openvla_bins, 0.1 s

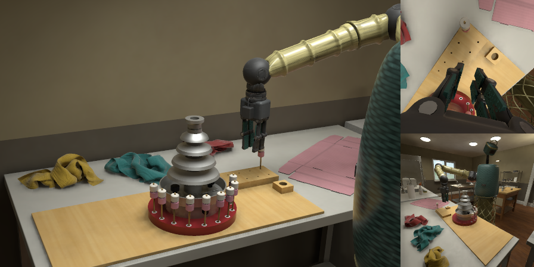R 168 32 1618, -2 95 33, 75 23 -62, 27. Base. Camera 715, 3 -94 -33

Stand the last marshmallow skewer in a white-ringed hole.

133 126 139 129 140 133 61 128 128 128
